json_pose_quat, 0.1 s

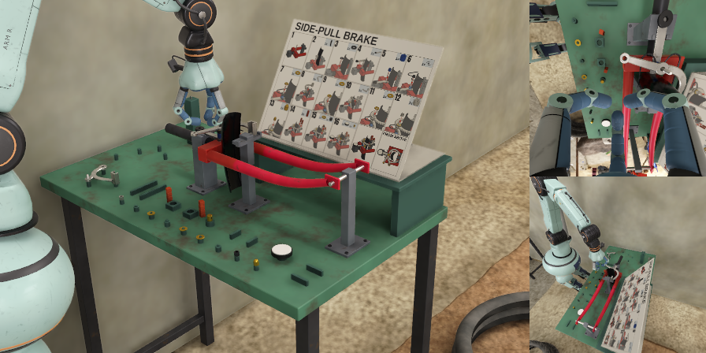R 356 -224 216, 4 0 -100, 72 -69 3, 19, tips 0 -18 132, 15 9 132, -15 8 132. Base. Camera -912 -1121 826, 78 46 -43, 50 -87 -3
{"arm": {"position": [0.356, -0.224, 0.216], "rotation": [0.009, 0.919, 0.394, 0.017], "gripper": 0.019, "thumb": [0.000, -0.018, 0.132], "index": [0.015, 0.009, 0.132], "middle": [-0.015, 0.008, 0.132]}, "base": [0.000, 0.000, 0.000]}

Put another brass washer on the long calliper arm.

{"arm": {"position": [0.326, -0.192, 0.190], "rotation": [0.006, 0.902, 0.432, 0.011], "index": [0.015, 0.008, 0.132], "middle": [-0.015, 0.009, 0.132]}}
